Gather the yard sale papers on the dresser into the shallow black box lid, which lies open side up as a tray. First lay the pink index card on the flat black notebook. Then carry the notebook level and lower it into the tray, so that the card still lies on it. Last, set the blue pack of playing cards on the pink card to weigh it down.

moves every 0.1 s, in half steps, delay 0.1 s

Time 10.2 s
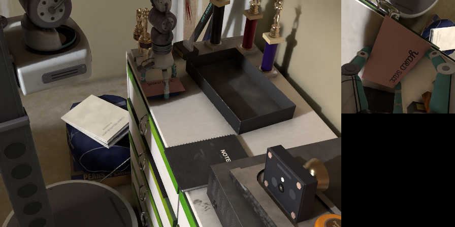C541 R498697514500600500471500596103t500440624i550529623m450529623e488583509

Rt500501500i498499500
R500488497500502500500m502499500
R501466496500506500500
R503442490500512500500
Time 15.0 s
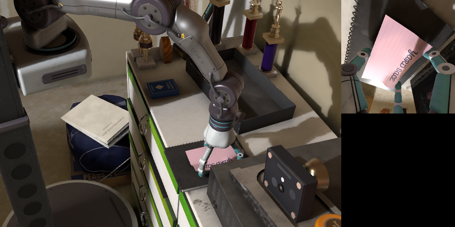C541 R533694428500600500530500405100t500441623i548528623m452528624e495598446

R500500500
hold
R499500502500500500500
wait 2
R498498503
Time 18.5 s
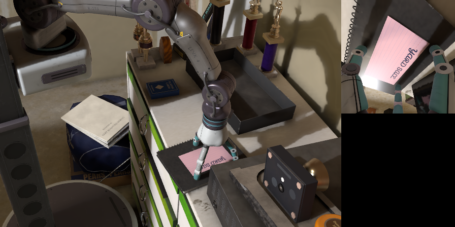C541 R529696431500600500549500413119t500433623i559534623m441534623e495596447

Rt500500501i498499500
hold
Rm501499500
R496506502500496500500
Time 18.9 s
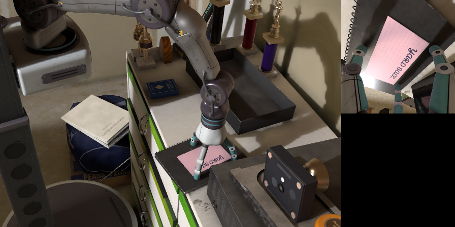C541 R529696432500600500552500415119t500433624i558534623m441534624e495595447

R491506506500488500500
R486504509500478500500
R483504512498470499500
R479504514498468499500
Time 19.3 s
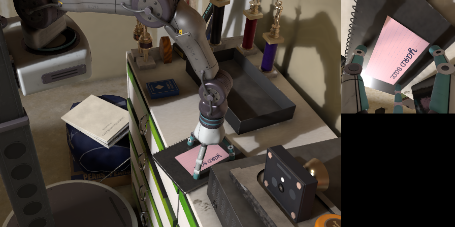C541 R527696433500600500559500419119t500432624i558534623m442534623e495594447

R478504516500466500500t500500499
R478504516500466500500
R478504516500466500500
R476504515500466500500i499499501
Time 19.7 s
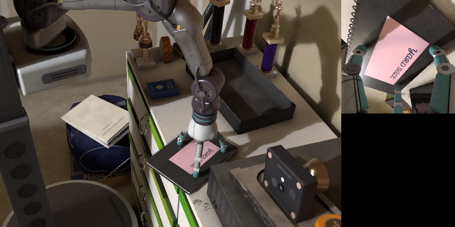C541 R523696436500600500576500435119t500432623i558534623m441534623e494591448

R476504515500466500500
R478504516500466500500
R478504516500468500500
R480504513500472500500
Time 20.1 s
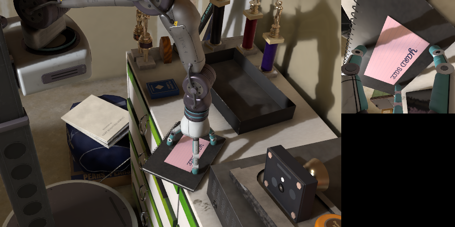C541 R519696439500600500590500456119t500432623i559534623m441534623e494588449

R484504508500478500500t500501501
R491504506500486500500
R495504504
hold
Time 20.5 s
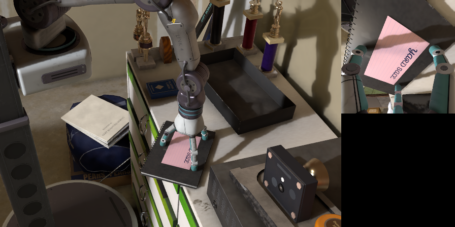C541 R515696441500600500596500471119t500432623i559534623m441534623e494587450

hold
R499502502
R499490502e500488500
R499472502e500470500
R500454500e500454500
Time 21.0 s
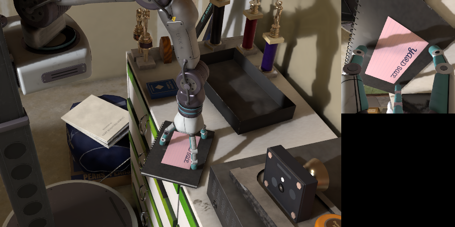C541 R515694441500600500596500471119t500433624i558533623m442534623e494586450

R498448499i501500500e497448500
R498454499t500499500m499500500e498454499
R500456500e500456500
R500456500e500456500
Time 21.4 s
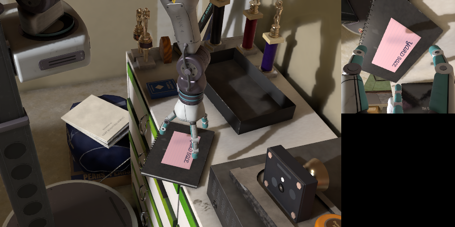C541 R515684441500600500596500471119t500433624i558534623m442534623e493576450

R499456502e500458500
R499464502e503464500
R500478500e504478498
hold
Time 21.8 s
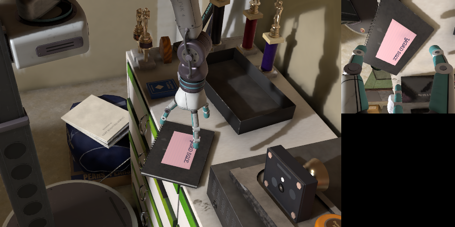C541 R515676441500600500596500471119t500432624i559534623m441534623e494567450

hold
hold
hold
hold
Rt500506502i498499501m503498501
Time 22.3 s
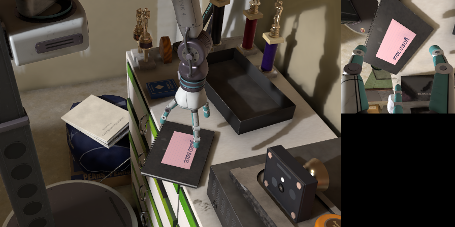C541 R515676441500600500596500471119t500432624i559534623m441534623e494566450

Rt500528508i488493505m512493505
Rt500554506i473484508m527485508
Rt500572493i465480507m539477507
Rt500567480i468481503m531482504
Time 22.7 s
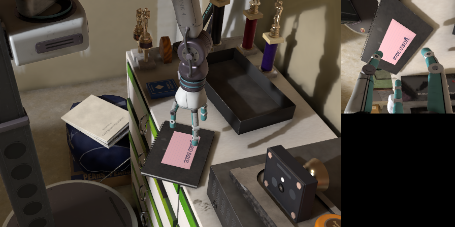C541 R515676441500600500596500471071t500471632i543525630m457525630e494566450

Rm519489500
Rt500518488m510494499
Rt500504497i495497499m506497498
Rt500495503i490494492m511494492
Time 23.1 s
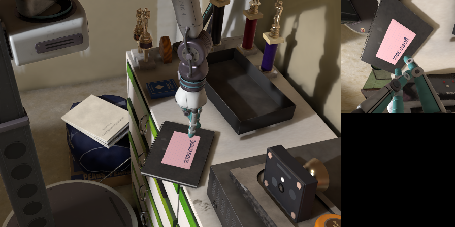C541 R515676441500600500596500471030t500525612i517510631m482510632e494566450

Rt500487508i494496479m506496479
Rt500482509i497498466m500500466
Rt500479509i506503468m494503470
Rt500482508m495503479
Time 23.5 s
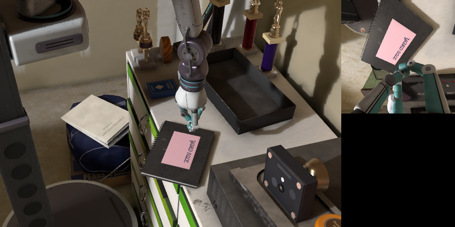C541 R515676441500600500596500471014t500518615i510506608m490506608e494566450

Rt500485508m499501491
Rt500495501i502501496m498501497
Rm499501498
R489506502496502492500
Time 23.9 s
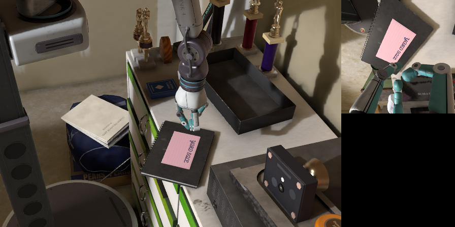C541 R515676441500600500596500471008t500501623i513508591m487508593e494566450

R472514504491504476500
R455524504484508461500
R441530506481512448500
R435534506479514444500
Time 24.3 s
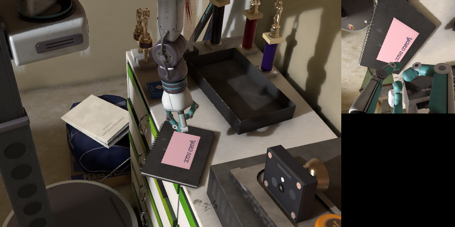C541 R509680441520598492592478468008t500500623i514508591m486508591e494566449

R435536506479514442500
R440538510482510454500
R445540514491506476500
R456540515
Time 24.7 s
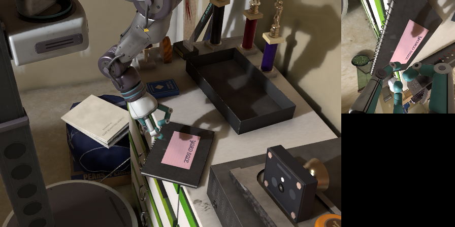C541 R496688443551583477576444466008t500500623i514508591m486508591e495588445

R468534513
R480524507
R492510504
R499502502
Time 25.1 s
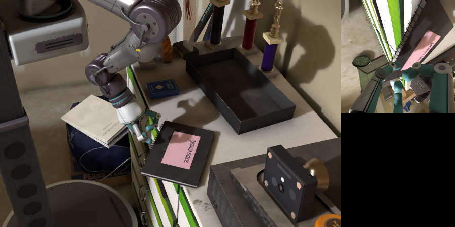C541 R490694446552582476575443466008t500500623i514508591m486508591e494602445

hold
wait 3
R502500497
hold
hold
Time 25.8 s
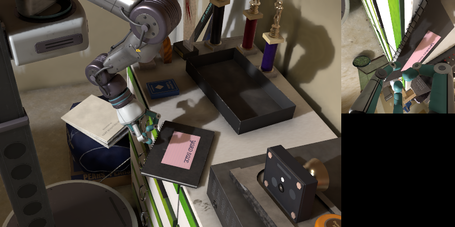C541 R490694445552582476575443466008t500500623i514508591m486508591e494603445

hold
Rt500495501
Rt500489502
Rt500489502
Rt500489502
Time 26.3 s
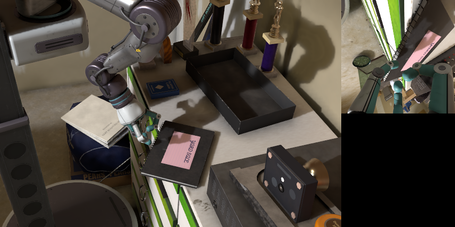C541 R490694445552582476575443466013t500493624i514508591m486508591e494602445

Rt500489501
Rt500489501
Rt500489500
Rt500490500
